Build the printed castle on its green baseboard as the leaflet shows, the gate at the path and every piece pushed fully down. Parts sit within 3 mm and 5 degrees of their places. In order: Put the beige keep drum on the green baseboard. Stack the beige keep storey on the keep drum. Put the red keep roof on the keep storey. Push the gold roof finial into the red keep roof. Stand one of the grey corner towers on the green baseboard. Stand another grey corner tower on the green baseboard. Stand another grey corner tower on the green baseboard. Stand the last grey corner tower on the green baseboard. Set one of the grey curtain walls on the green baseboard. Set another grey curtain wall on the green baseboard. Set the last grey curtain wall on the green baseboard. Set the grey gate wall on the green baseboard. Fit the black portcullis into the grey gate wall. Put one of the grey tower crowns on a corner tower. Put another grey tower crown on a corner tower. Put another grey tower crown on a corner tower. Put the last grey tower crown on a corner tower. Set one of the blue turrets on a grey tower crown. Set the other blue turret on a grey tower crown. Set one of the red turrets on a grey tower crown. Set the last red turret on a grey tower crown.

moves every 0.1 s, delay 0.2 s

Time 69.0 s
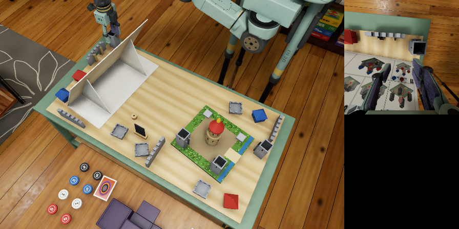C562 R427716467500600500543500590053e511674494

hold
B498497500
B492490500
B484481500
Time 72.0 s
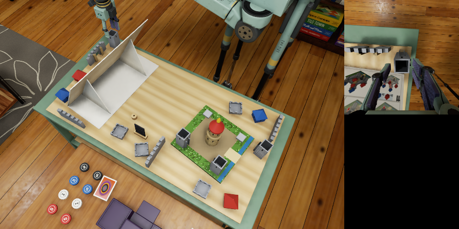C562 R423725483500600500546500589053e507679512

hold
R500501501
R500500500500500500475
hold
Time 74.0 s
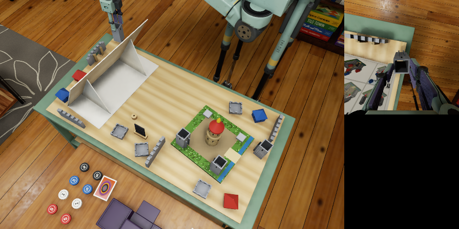C562 R434714488499600500526500597040e516672521

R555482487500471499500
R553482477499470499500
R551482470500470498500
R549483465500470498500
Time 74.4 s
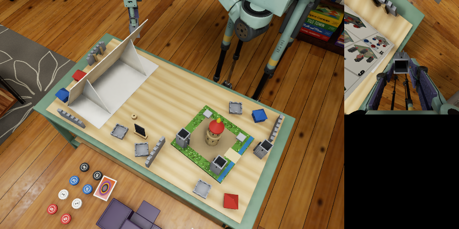C562 R457706483498600500483499599039e530668533

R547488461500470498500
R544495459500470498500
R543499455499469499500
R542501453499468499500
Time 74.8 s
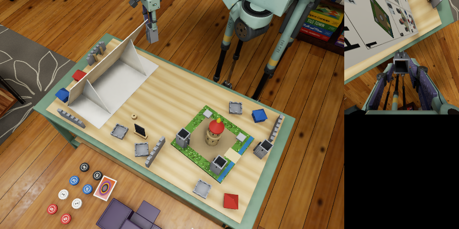C562 R478701466499600501441499581039e532666533

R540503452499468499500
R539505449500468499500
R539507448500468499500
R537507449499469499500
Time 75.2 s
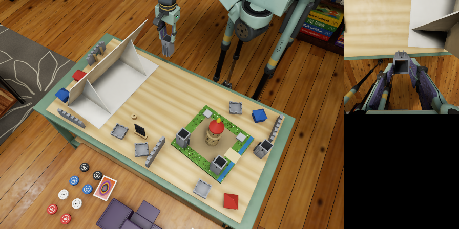C562 R496702445499600501410499544039e524667527

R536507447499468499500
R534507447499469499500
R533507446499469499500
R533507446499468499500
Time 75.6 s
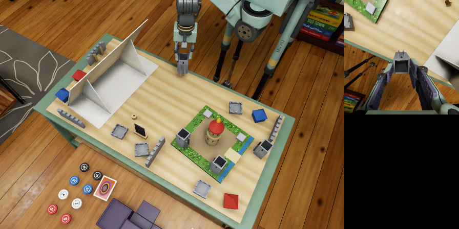C562 R511705422499600501400500497039e511667510

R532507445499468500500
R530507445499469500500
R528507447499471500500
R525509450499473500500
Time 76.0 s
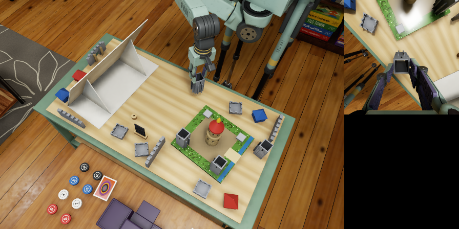C562 R525708399500600501413500451039e501666483

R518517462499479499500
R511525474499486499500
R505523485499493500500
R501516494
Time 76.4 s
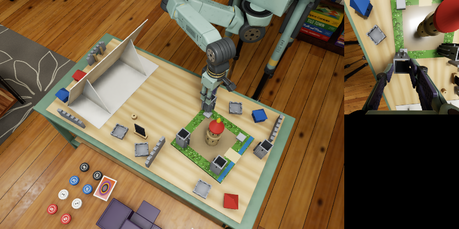C562 R534716382500600501433501425039e498670463

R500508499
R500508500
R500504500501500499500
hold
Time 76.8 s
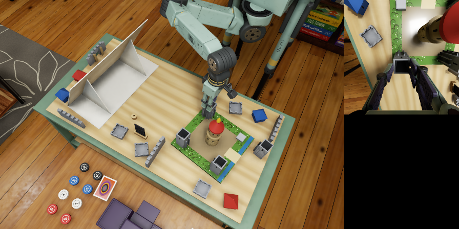C562 R534720380499600500435499424039e497672462

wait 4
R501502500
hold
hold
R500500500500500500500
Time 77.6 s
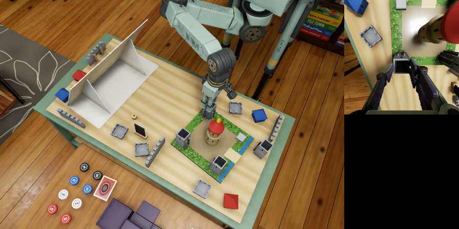C562 R534720380499600500435499424039e497672462

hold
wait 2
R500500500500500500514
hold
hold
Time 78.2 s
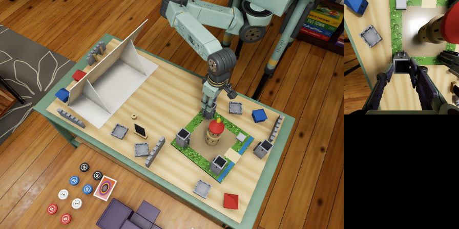C562 R534720380499600500435499424039e497672462

hold
hold
hold
hold
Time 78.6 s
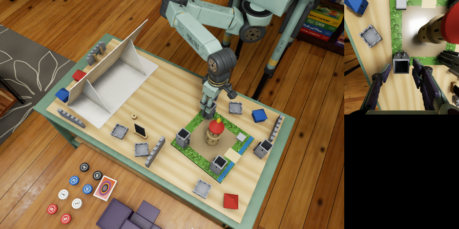C562 R534720380499600500435499424053e497672462

hold
R500495500501500499500
R502488499
R506479495
R512473490
R522479482500501500500
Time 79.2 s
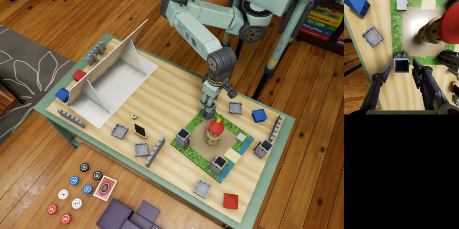C562 R535717380500600500435500424053e498670460

R530490475
R536498469500502500500
R539502467
R540504467499501500500e514508451
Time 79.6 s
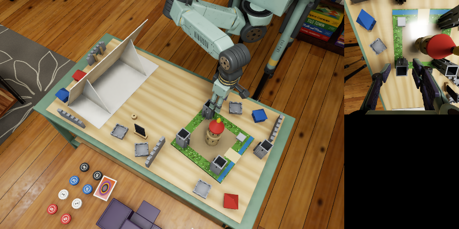C562 R545709371500600501434500425053e503664446

R539505467499502500500e515512452
R540505466
R541504466500502500500
R541504467
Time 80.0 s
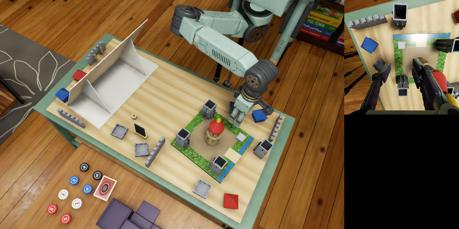C562 R562711356500600501432500427053e511665425

R537507468499501500500
R530514474
R523520480499501499500
R512519489
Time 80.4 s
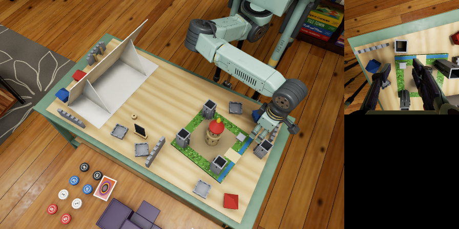C562 R580714342499600501431501428053e524666408

R505514496
R502508499499500500500
R500504500
R499502500
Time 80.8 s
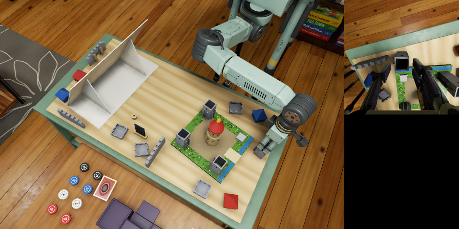C562 R585721338500600501430501429053e526669405

R499501500
hold
hold
R500503500
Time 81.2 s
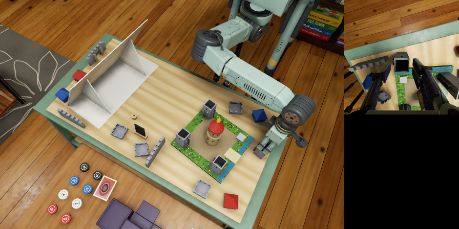C562 R585722337500600501430500429053e526669405

R499507500499501500500
R499513501
R499516501
R500513500
R500509500
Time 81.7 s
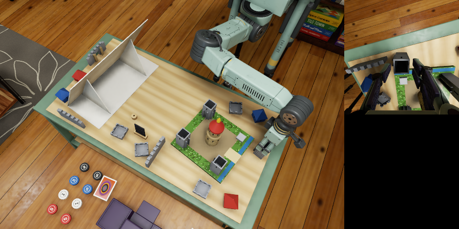C562 R584726338500600500429500429053e524671405

hold
R500501500
R500500500500500500475
hold
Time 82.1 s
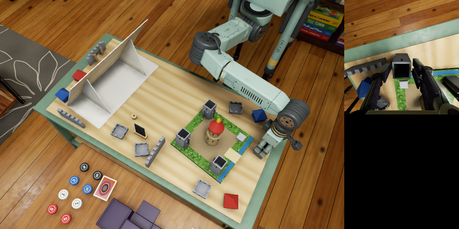C562 R584729338500600500429500429053e524672405

hold
hold
hold
hold
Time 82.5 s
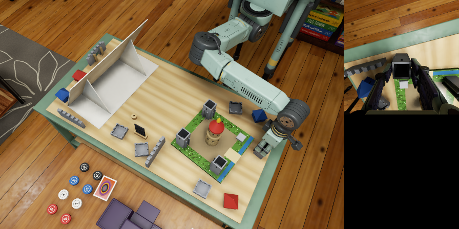C562 R584729338500600500429500429040e524672405

hold
hold
hold
hold
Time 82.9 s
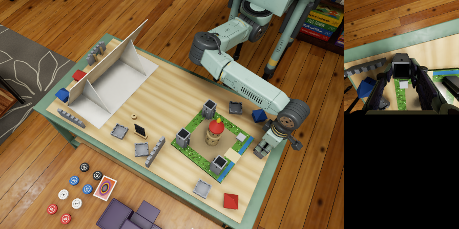C562 R584729338500600500429500429039e524672405

R500493500
R499485500500499500500
R497477502500492500500
R494471505500484500500
